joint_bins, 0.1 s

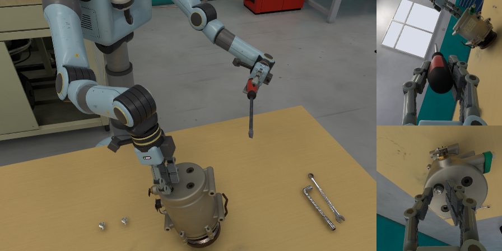R joints 49 38 63 34 -99 -32, 594 -547 232, 27 4 -96, -27 96 -3, 23. L joints 55 -9 21 97 -78 -4, 639 -83 253, 11 -98 14, -22 -17 -96, 30. Torso joints 461. Camera 851 -938 824, -35 67 -65, 88 47 1

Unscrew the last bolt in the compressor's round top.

129 128 126 129 128 172 57 128 128 128 128 128 128 2 128
